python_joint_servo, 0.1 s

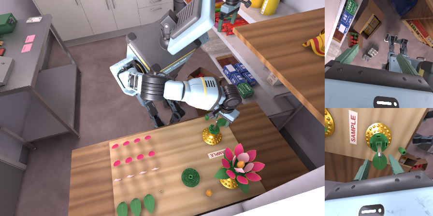R joints 151 10 -124 79 -49 72 141, 550 -45 137, -1 5 -100, -100 -3 1, 54. L joints 64 129 10 124 148 -107 33, 212 363 341, 0 0 -100, 0 -100 0, 110. Torso joints 395. Base. Camera 737 -523 890, -49 34 -81, 65 76 -7
right.servo_j([2.629, 0.168, -2.162, 1.374, -0.853, 1.252, 2.461])
right.gripper.move(0.054)
left.servo_j([1.112, 2.258, 0.177, 2.163, 2.578, -1.859, 0.579])
left.gripper.move(0.110)
torso.move(0.395)
base.move(0.000, 0.000, 0.000)

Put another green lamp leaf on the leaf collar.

right.servo_j([2.595, 0.291, -2.103, 1.420, -0.942, 1.320, 2.081])
left.servo_j([1.114, 2.258, 0.176, 2.163, 2.578, -1.860, 0.579])
